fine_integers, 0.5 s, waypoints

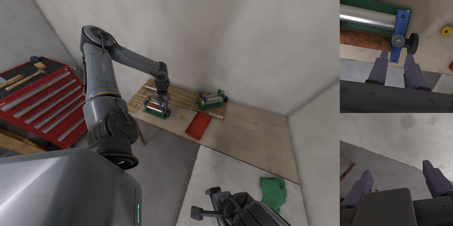R 319 24 243, 0 0 -100, 0 -100 0, 94. L 203 626 130, 1 0 -100, 84 -54 1, 31. Base. Head 82 52. Camera 171 74 754, 9 61 -79, 99 -14 0
31943,2400,24293,31415,8,-1,9400,20284,62631,13029,27542,15008,63,3134,0,0,0,14257,9115

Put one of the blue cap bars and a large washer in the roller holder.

31946,2397,24295,31411,9,5,9400,20086,62695,11080,27577,14998,61,34,-3,2,-1,14235,9116
